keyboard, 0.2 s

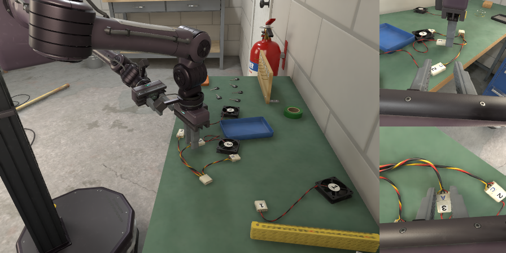R -9 458 658, -1 100 3, -52 -3 85, 22. L -93 420 794, 61 27 -75, -78 1 -63, 35. Camera 491, -2 52 85, 100 3 0

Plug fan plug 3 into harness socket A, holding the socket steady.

R> d12 f4 s18 k1 e7 l2 x21
